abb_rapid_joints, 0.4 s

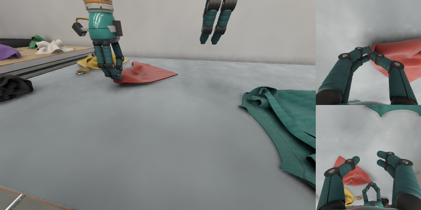R joints 111 41 -68 92 95 -97 -108, 492 -17 309, -1 1 -100, -100 -7 1, 40, tips 0 -29 145, 12 28 146, -12 28 146. L joints 73 65 -45 112 -100 98 63, 468 229 203, 0 -1 -100, 100 7 0, 0, tips 0 12 144, 12 -2 146, -12 -2 145. Torso joints 415. Base. Head 14 35. Camera 185 22 317, 79 20 -58, 25 -97 0
T_ROB_R: MoveAbsJ [111.2,40.7,-67.6,91.7,95.0,-96.5,-108.1], vmax, fine, tool0;
T_ROB_R: g_MoveTo 40.2;
T_ROB_R: Set_thumb [0.0,-29.2,145.2];
T_ROB_R: Set_index [11.5,27.9,146.3];
T_ROB_R: Set_middle [-11.5,28.2,146.0];
T_ROB_L: MoveAbsJ [73.2,65.4,-44.6,112.0,-99.8,97.8,62.9], vmax, fine, tool0;
T_ROB_L: g_MoveTo 0.0;
T_ROB_L: Set_thumb [0.0,11.7,144.1];
T_ROB_L: Set_index [11.5,-2.4,145.6];
T_ROB_L: Set_middle [-11.5,-2.3,145.4];
Set_torso [414.6];
Set_base [0.0,0.0,0.0];
Set_head [14.3,35.5];

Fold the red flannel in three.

T_ROB_R: g_MoveTo 40.3;
T_ROB_R: Set_thumb [0.0,-29.3,145.1];
T_ROB_R: Set_index [11.5,28.0,146.3];
T_ROB_R: Set_middle [-11.5,28.3,146.0];
T_ROB_L: MoveAbsJ [68.9,69.8,-43.0,123.8,-98.6,97.2,69.9], vmax, fine, tool0;
T_ROB_L: Set_thumb [0.0,-12.3,130.9];
T_ROB_L: Set_index [11.5,16.8,134.2];
T_ROB_L: Set_middle [-11.5,15.7,135.4];
Set_base [-0.1,-0.3,0.0];
Set_head [14.4,35.6];
